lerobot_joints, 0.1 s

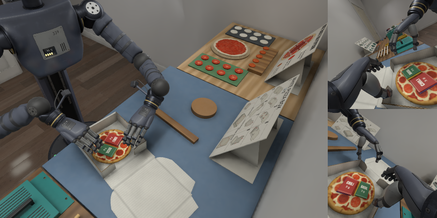R joints 24 35 -32 125 25 -68 34, 524 -108 108, 27 23 -93, 90 28 33, 72, tips 15 3 124, 21 90 125, 4 90 126, -13 91 122, -27 92 108. L joints 49 20 -37 76 85 -66 -39, 608 20 109, 0 -40 -92, -35 86 -37, 72, tips 15 -3 125, 21 -91 126, 4 -90 125, -13 -91 122, -28 -92 108. Torso joints 719. Base. Camera 1062 -278 821, -48 50 -72, 70 71 3
{"right_j1.pos": 24.1, "right_j2.pos": 34.6, "right_j3.pos": -31.9, "right_j4.pos": 125.2, "right_j5.pos": 24.9, "right_j6.pos": -67.6, "right_j7.pos": 34.2, "right_grip.pos": 75, "right_thumb_x.pos": 15.4, "right_thumb_y.pos": 3.3, "right_thumb_z.pos": 124.3, "right_index_x.pos": 21.2, "right_index_y.pos": 90.3, "right_index_z.pos": 125.5, "right_middle_x.pos": 4.0, "right_middle_y.pos": 90.2, "right_middle_z.pos": 125.6, "right_ring_x.pos": -12.9, "right_ring_y.pos": 91.3, "right_ring_z.pos": 121.9, "right_little_x.pos": -27.3, "right_little_y.pos": 92.0, "right_little_z.pos": 108.2, "left_j1.pos": 49.2, "left_j2.pos": 20.3, "left_j3.pos": -37.3, "left_j4.pos": 76.3, "left_j5.pos": 85.2, "left_j6.pos": -65.8, "left_j7.pos": -39.5, "left_grip.pos": 75, "left_thumb_x.pos": 15.3, "left_thumb_y.pos": -3.1, "left_thumb_z.pos": 124.9, "left_index_x.pos": 21.0, "left_index_y.pos": -90.6, "left_index_z.pos": 125.8, "left_middle_x.pos": 3.8, "left_middle_y.pos": -90.5, "left_middle_z.pos": 125.4, "left_ring_x.pos": -12.5, "left_ring_y.pos": -90.9, "left_ring_z.pos": 121.7, "left_little_x.pos": -27.7, "left_little_y.pos": -92.3, "left_little_z.pos": 108.2, "t1.pos": 718.7, "forward.pos": 0.0, "left.pos": 0.0, "turn_left.pos": 0.0}

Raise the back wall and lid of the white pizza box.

{"right_j1.pos": 25.2, "right_j2.pos": 34.9, "right_j3.pos": -29.9, "right_j4.pos": 120.7, "right_j5.pos": 28.1, "right_j6.pos": -66.5, "right_j7.pos": 36.6, "right_grip.pos": 75, "right_thumb_x.pos": 15.2, "right_thumb_y.pos": 3.3, "right_thumb_z.pos": 124.3, "right_index_x.pos": 21.2, "right_index_y.pos": 90.1, "right_index_z.pos": 125.5, "right_middle_x.pos": 3.9, "right_middle_y.pos": 90.8, "right_middle_z.pos": 125.6, "right_ring_x.pos": -12.9, "right_ring_y.pos": 91.1, "right_ring_z.pos": 122.0, "right_little_x.pos": -27.3, "right_little_y.pos": 92.2, "right_little_z.pos": 108.5, "left_j1.pos": 46.5, "left_j2.pos": 23.1, "left_j3.pos": -36.5, "left_j4.pos": 80.7, "left_j5.pos": 79.4, "left_j6.pos": -60.6, "left_j7.pos": -25.0, "left_grip.pos": 75, "left_thumb_x.pos": 15.1, "left_thumb_y.pos": -3.5, "left_thumb_z.pos": 124.9, "left_index_x.pos": 21.1, "left_index_y.pos": -90.4, "left_index_z.pos": 125.8, "left_middle_x.pos": 3.8, "left_middle_y.pos": -90.3, "left_middle_z.pos": 125.4, "left_ring_x.pos": -12.5, "left_ring_y.pos": -91.1, "left_ring_z.pos": 121.7, "left_little_x.pos": -27.6, "left_little_y.pos": -91.9, "left_little_z.pos": 108.4, "t1.pos": 719.1, "forward.pos": 0.0, "left.pos": 0.0, "turn_left.pos": 0.0}
